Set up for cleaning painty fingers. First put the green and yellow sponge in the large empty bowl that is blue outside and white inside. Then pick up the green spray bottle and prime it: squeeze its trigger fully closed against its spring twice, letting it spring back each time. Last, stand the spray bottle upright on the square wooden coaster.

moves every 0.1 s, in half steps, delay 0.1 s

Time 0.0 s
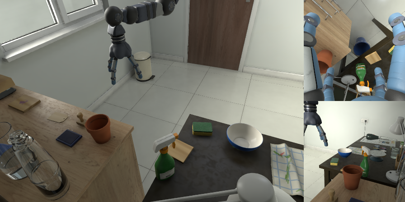C538 R460609446500600500589500454150t500414647i586500647m500586647r414500647e512549488

hold
B501503497
B504510489
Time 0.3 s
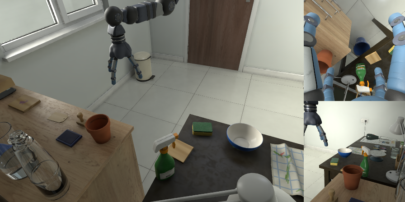C538 R460609446500600500589500453150t500414647i586500647m500586647r414500647e512549488

B507521479
B511531468
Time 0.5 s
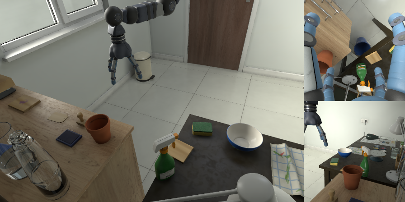C538 R460609446500600500587500452150t500414647i586500647m500586647r414500647e512549488

B515540459
B519547451
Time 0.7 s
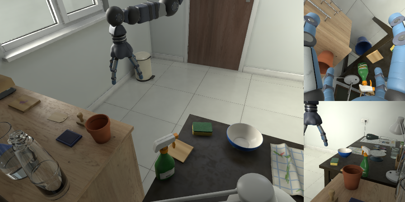C538 R462609445500600500585500447150t500414647i586500647m500586647r414500647e515549485

B521553444
B523558439
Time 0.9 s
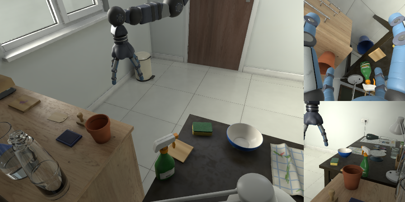C538 R463609444500600500580500440150t500414647i586500647m500586647r414500647e520549479

B524560437
B524561436
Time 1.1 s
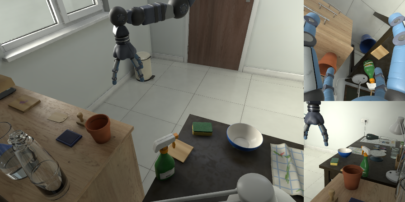C538 R465609442500600500574500433150t500414647i586500647m500586647r414500647e525549472

B524560437
B523557440
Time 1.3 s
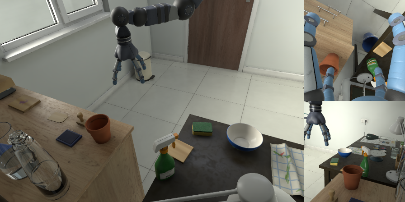C538 R467609441500600500567500426150t500414647i586500647m500586647r414500647e530549465

B521552445
B519546451
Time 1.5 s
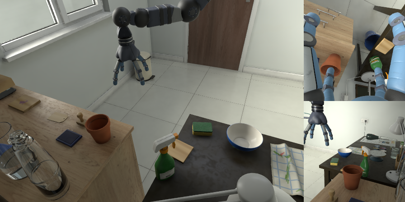C538 R469609438500600500560500420150t500414647i586500647m500586647r414500647e533549457

B515539458
B511531467
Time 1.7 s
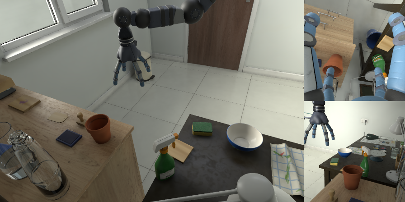C538 R470609437500600500554500416150t500414647i586500647m500586647r414500647e535549450

B508522478
B504512489
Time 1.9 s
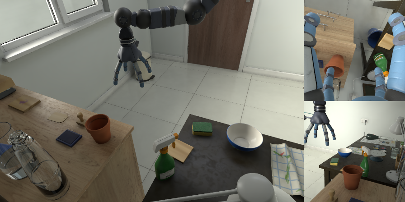C538 R471609436500600500550500414150t500414647i586500647m500586647r414500647e537549445

hold
hold
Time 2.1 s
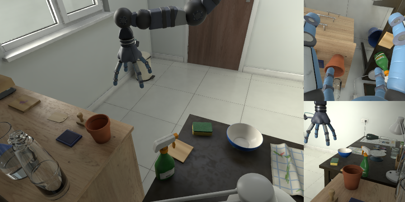C538 R471609435500600500549500413150t500414647i586500647m500586647r414500647e537549443

hold
hold
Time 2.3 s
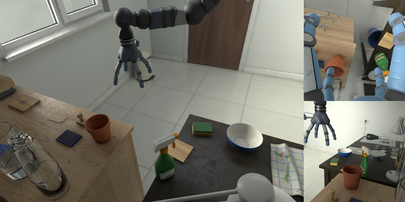C538 R471609436500600500549500413150t500414647i586500647m500586647r414500647e537549443

hold
R500504500
R500518500e500518500
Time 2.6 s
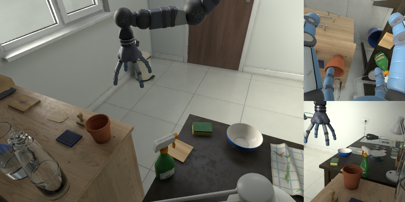C538 R471609436500600500549500413150t500414647i586500647m500586647r414500647e537549444

R500534500e500536500
R500546500e500544500
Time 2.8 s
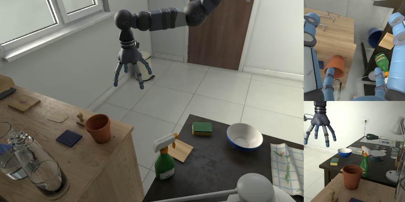C538 R471612436500600500549500413150t500414647i586500647m500586647r414500647e537550443

R500550500e500542500
R500548500e500540500
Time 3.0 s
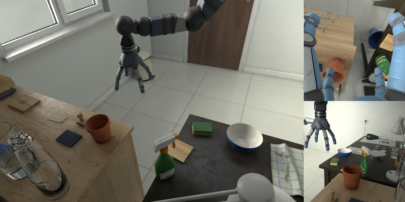C538 R471617436500600500549500413150t500414647i586500647m500586647r414500647e537555443

R500542500e500540500
R500534500e500542500
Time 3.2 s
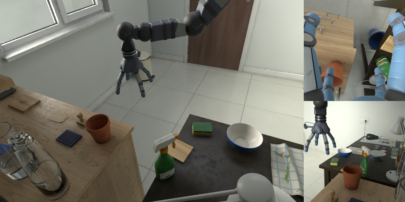C538 R471623436500600500549500413150t500414647i586500647m500586647r414500647e537559443

R500522500e500538500
hold
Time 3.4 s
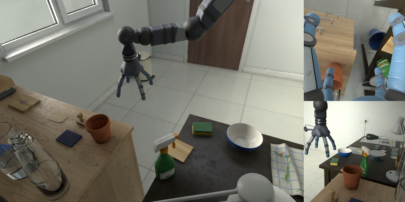C538 R471626436500600500549500413150t500414647i586500647m500586647r414500647e537564443

hold
hold
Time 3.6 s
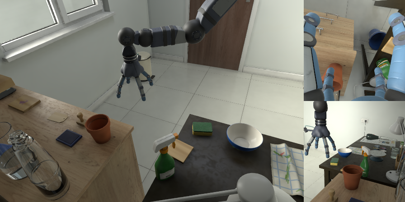C538 R471626436500600500549500413150t500414647i586500647m500586647r414500647e537567443

hold
hold
Ri502500499r498500499
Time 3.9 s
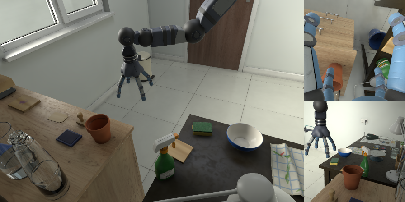C538 R471626436500600500549500413150t500414647i586500647m500586647r414500647e537566443

Ri509500496r491500496
Ri514500493r486500493
Ri523500487r477500487
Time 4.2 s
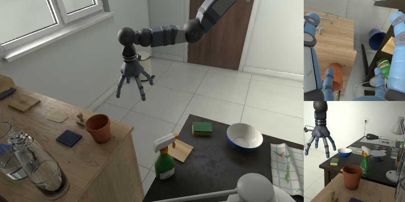C538 R471626436500600500549500413150t500414647i590500645m500586647r410500645e537566443

Ri516500490r484500490
Ri513500491r487500491
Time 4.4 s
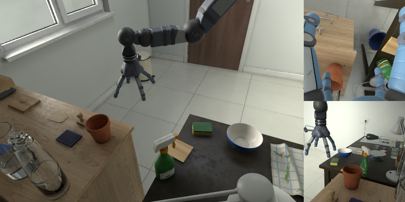C538 R471626436500600500549500413150t500414647i603500638m500586647r397500638e537566443

Ri508500493r492500493
hold
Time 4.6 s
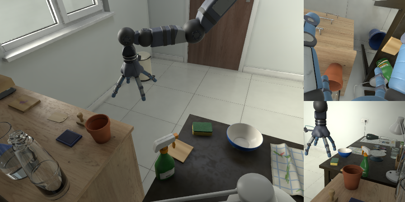C538 R471626436500600500549500413150t500414647i609500634m500586647r391500634e537566443

hold
R534514494500508500500t500503500i502500498m500497500r498500498
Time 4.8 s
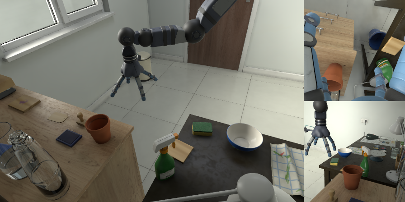C538 R471626436500600500549500413150t500414647i613500630m500586647r387500630e537566443

R569530487500516500500t500507500m500494500
R591542484500520500500t500510500m500491500
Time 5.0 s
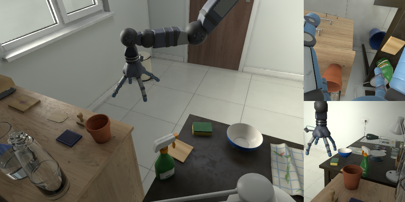C538 R476628435500600500546500411150t500416647i614500629m500584647r386500629e540569443

R590540482500522500500t500510500m500490500
R594542481499524498500t500509500m500489500
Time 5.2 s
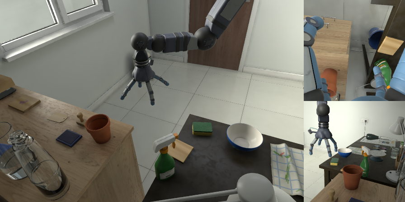C538 R486633433499600500538500408140t500422647i614500629m500578647r386500629e549575443

R592542481500524500500t500507500m500489500
R593542483500522500500t500506500m500489500
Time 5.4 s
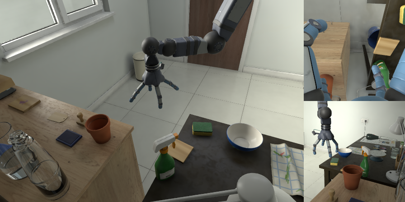C538 R496637431500600500529500404127t500428647i614500629m500572647r386500629e559580444

R595542482499522498500t500505500m500489500
R592542481499522498500t500506500m500489500
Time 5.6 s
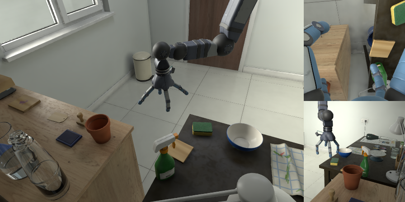C538 R506642429500600500521500402117t500432647i614500629m500565647r386500629e569583444

R592542481500522500500t500507500m500489500
R595540482500522500500t500508500m500491500
